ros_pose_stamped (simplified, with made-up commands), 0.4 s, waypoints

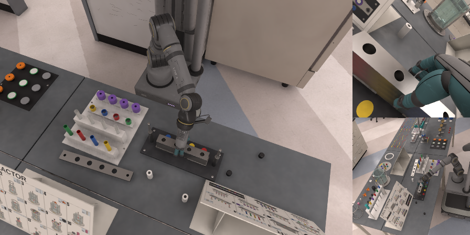R 448 278 59, -4 3 -100, 100 -2 -4, 34, tips 12 14 107, 20 60 106, 2 61 105. Base. Camera 830 388 990, -47 -17 -86, -38 93 2
pose: {position: {x: 0.4483, y: 0.2783, z: 0.0589}, orientation: {x: -0.715, y: -0.699, z: 0.004, w: 0.023}}
gripper: {position: 0.0341}
thumb: {thumb_x: 0.0124, thumb_y: 0.0138, thumb_z: 0.1071}
index: {index_x: 0.0202, index_y: 0.0601, index_z: 0.1055}
middle: {middle_x: 0.0018, middle_y: 0.0608, middle_z: 0.1051}
base: {forward: 0.0000, left: 0.0000, turn_left: 0.000}

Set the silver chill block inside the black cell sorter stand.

pose: {position: {x: 0.4516, y: 0.2727, z: 0.0924}, orientation: {x: -0.717, y: -0.696, z: 0.005, w: 0.023}}
gripper: {position: 0.0504}
thumb: {thumb_x: 0.0123, thumb_y: 0.0013, thumb_z: 0.1057}
index: {index_x: 0.0197, index_y: 0.0644, index_z: 0.1054}
middle: {middle_x: 0.0048, middle_y: 0.0654, middle_z: 0.1051}
